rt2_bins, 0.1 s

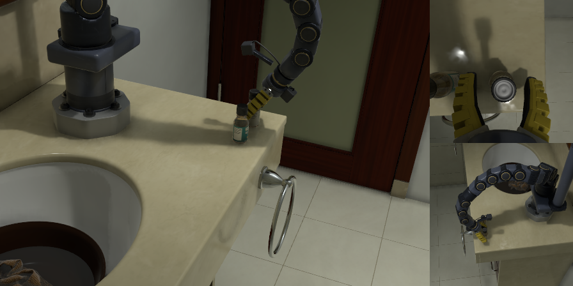R 325 139 46, -53 5 -85, 11 99 -1, 57. Camera 634 -952 618, -29 81 -51, 93 37 5

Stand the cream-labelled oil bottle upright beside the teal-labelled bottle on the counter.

0 135 127 139 128 128 128 94
